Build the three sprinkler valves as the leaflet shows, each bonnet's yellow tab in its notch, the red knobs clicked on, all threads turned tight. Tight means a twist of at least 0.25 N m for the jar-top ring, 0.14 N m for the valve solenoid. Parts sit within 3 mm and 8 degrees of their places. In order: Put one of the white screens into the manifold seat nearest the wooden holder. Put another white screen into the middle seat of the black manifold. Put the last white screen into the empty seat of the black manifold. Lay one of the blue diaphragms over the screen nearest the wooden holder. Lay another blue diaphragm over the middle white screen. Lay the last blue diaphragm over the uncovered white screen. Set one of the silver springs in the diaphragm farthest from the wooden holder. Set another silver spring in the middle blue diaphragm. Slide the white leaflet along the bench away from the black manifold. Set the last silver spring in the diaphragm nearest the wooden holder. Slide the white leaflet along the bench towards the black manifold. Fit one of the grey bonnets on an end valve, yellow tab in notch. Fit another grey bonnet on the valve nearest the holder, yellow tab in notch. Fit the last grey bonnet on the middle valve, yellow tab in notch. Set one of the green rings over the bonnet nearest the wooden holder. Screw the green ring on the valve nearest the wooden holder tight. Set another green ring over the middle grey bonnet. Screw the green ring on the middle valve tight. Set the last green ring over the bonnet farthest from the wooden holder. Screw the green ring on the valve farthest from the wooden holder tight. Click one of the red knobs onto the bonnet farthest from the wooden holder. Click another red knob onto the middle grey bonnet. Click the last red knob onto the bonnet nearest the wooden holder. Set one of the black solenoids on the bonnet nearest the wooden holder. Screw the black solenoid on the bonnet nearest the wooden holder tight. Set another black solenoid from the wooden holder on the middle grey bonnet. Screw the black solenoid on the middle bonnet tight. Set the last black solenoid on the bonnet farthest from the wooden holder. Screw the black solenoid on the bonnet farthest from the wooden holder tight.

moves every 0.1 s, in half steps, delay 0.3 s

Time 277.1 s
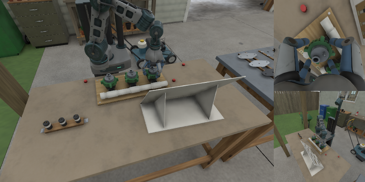C546 R519635426500600500408500460087t500447658i553500657m500553657r447500658e455539435

R580476502499464503500t500511500i488500500m500488500r512500500
R590506502498462501500i495500500m500495500r505500500
R593530503500462500500i495500500m500495500r505500500
R589544503500462500500t500503499i496500499m500496499r504500499
R580556502500462500500t500506498i491500497m500491497r509500497
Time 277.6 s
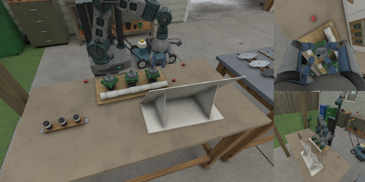C546 R530621426500600500417500445048t500468658i535500657m500535658r465500658e460539436

R572564503499462498500t500499500i499500500m500498500r501500500
R556566501501464497500t500498501i501500501m500501501
R537564502501464497500t500497501
R520550501499468498500
R507532500499474498500
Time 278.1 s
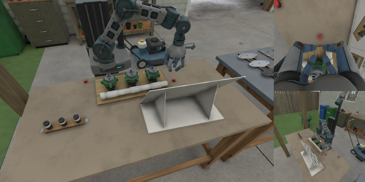C546 R552633427499600500441500419034t500474657i527500656m500527656r474500656e484548436

R503516501501484497500
hold
hold
hold
R499518498t500502499i497500499m500497499r503500499
